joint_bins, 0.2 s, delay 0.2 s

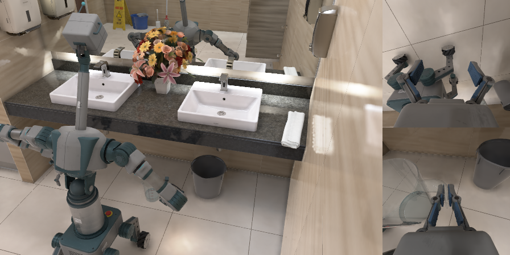R joints 12 56 -45 98 -95 -22 142, 447 -286 374, 84 35 -41, 36 -93 -6, 8. L joints 42 86 -79 140 34 -60 -33, 233 335 441, 0 0 -100, 97 -23 0, 96. Torso joints 75. Base. Camera -911 -898 1842, 79 25 -56, 30 -95 0

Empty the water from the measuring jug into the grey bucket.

127 128 129 129 129 128 126 0 128 129 128 128 128 129 128 255 128 163 103 126
